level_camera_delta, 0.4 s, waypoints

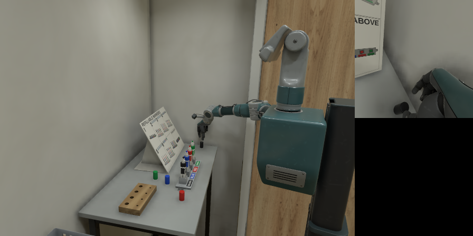R 163 544 1542, 0 100 -1, -29 1 96, 23, tips 15 20 124, 15 73 125, 6 44 74, -10 41 66, -22 39 60. Base. Camera 617, 0 26 97, 100 -1 0

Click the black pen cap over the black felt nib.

R505536495501502499500t500500500i500500500m500500500r500500500l500500500 B500500500
